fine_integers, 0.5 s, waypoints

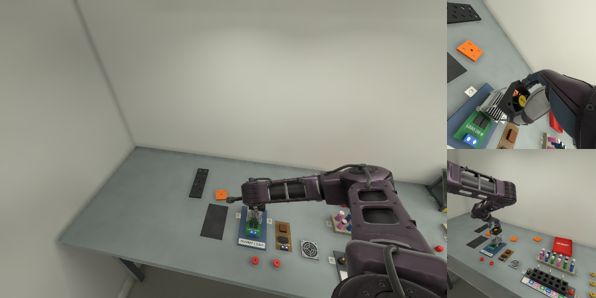R 455 -318 132, -12 -17 -98, 83 -57 0, 55, tips 12 6 105, 20 74 105, 6 74 105, -8 35 47, -18 35 43. Base. Camera 129 -37 759, 69 -30 -66, -41 -91 0
45530,-31766,13216,26846,14155,-2772,5526,1223,630,10453,2026,7410,10543,557,7422,10523,-848,3512,4739,-1821,3491,4319,0,0,0

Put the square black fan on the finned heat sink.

45610,-31705,12888,26847,14155,-2749,4030,1370,2230,10353,1889,6582,10555,534,6582,10437,-857,3529,4715,-1775,3417,4376,-7,-3,1
